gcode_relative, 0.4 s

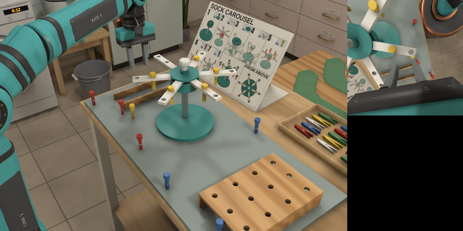R 454 385 242, 2 -8 -100, -98 -21 0, 35. Camera 297 -625 807, 20 77 -61, 96 -27 -3

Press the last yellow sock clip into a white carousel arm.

G91 G1 X-17.6 Y18.4 Z-84.5 A-6.6 B-0.8 C-17.2 S35.4
